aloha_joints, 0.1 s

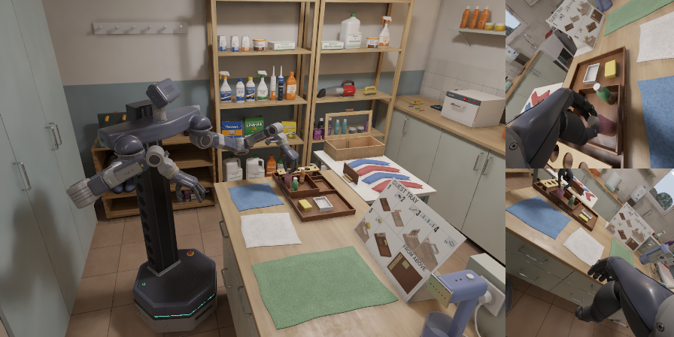R joints 63 94 -62 110 103 -78 2, 422 -160 203, 0 0 -100, 64 76 0, 68, tips 15 6 124, 21 88 126, 4 88 125, -12 89 122, -28 91 109. L joints 78 68 -54 87 66 -85 -6, 489 474 114, 0 0 -100, -100 1 0, 14, tips 15 -30 125, 24 -60 126, 6 -58 126, -10 -40 66, -21 -39 59. Torso joints 509. Base. Camera 1373 -888 927, -58 69 -45, 76 65 1
[1.354, 1.183, -0.935, 1.520, 1.144, -1.486, -0.097, 0.14, 0.015, -0.030, 0.125, 0.024, -0.060, 0.126, 0.006, -0.058, 0.126, -0.010, -0.040, 0.066, -0.021, -0.039, 0.059, 1.092, 1.633, -1.077, 1.926, 1.796, -1.357, 0.030, 0.71, 0.015, 0.006, 0.124, 0.021, 0.088, 0.126, 0.004, 0.088, 0.125, -0.012, 0.089, 0.122, -0.028, 0.091, 0.109, 0.509, 0.000, 0.000, 0.000]

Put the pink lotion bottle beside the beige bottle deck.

[1.354, 1.183, -0.935, 1.520, 1.144, -1.486, -0.097, 0.00, 0.016, -0.042, 0.121, 0.023, -0.054, 0.124, 0.006, -0.055, 0.124, -0.010, -0.040, 0.063, -0.020, -0.039, 0.056, 1.093, 1.633, -1.077, 1.926, 1.796, -1.357, 0.030, 0.70, 0.015, 0.005, 0.124, 0.021, 0.088, 0.126, 0.004, 0.088, 0.125, -0.013, 0.089, 0.122, -0.027, 0.091, 0.109, 0.509, 0.000, 0.000, 0.000]
